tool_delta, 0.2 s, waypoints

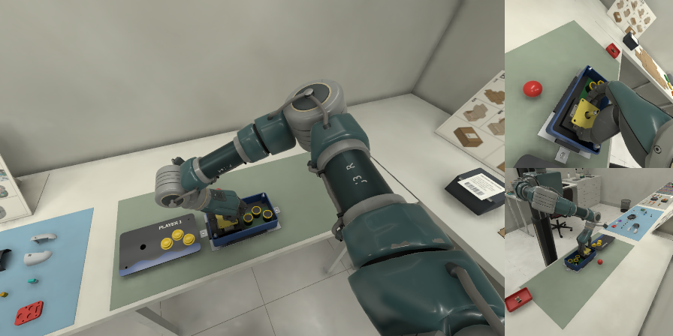R -77 554 341, 0 100 0, 94 0 34, 52, tips 14 13 124, 24 80 125, 7 80 126, -10 42 57, -22 41 52. Base. Head -20 46. Camera 609, 0 72 70, 100 0 0

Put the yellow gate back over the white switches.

R500501502499497502485t501508500i499496499m500495499r500500500l501499501 B500500500
